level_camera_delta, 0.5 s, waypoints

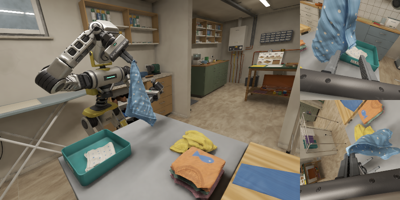R -78 32 654, 71 69 -10, -66 62 -42, 2. L -64 262 737, -50 22 -84, -86 0 51, 46. Base. Camera 460, -2 31 95, 100 7 0

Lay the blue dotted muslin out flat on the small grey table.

R500500500500500500498 L469503448492508505500 B500500500
